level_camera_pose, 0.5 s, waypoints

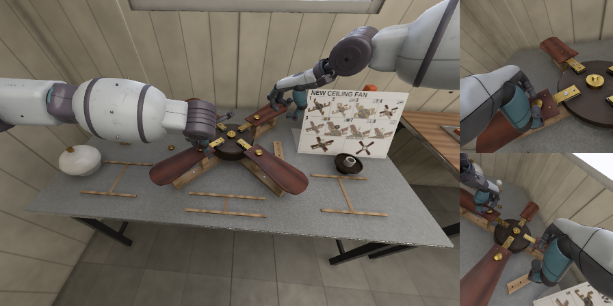R 188 346 493, -1 100 0, -65 -1 76, 16, tips 24 33 134, 25 84 136, 9 54 93. L -119 475 456, 7 99 7, 65 1 -76, 11, tips 24 -35 133, 26 -79 135, 9 -54 93. Base. Camera 620, 0 75 67, 100 0 0
R547586373499600500435499576016t500500500i500500500m500500500 L470619364507599507565501424011t500500500i500500500m500500500 B500500500

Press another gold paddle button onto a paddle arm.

R547586373499600500435499576015 L470620364504600505565501424002t500495500i501510500
